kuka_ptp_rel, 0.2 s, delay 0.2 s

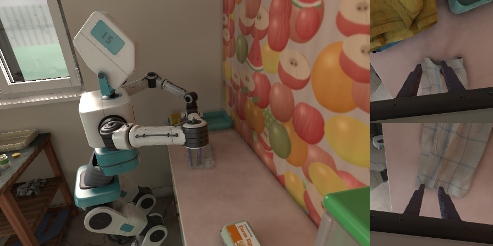R joints 96 38 -105 113 -89 79 0, 405 -145 34, -1 -1 -100, 96 -29 -1, 36. L joints 101 23 -113 85 103 -73 -55, 506 111 37, -1 0 -100, 92 -39 -1, 50. Torso joints 227. Base. Camera 62 -1010 701, 30 85 -43, 93 -36 -8

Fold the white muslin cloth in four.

R: PTP_REL {A1 1.87, A2 1.28, A3 1.73, A4 1.98, A5 1.88, A6 0.88, A7 7.05}
R: GRIP(44.8)
L: PTP_REL {A1 0.67, A2 -1.84, A3 2.28, A4 -2.71, A5 1.16, A6 -2.77, A7 -7.46}
L: GRIP(52.7)
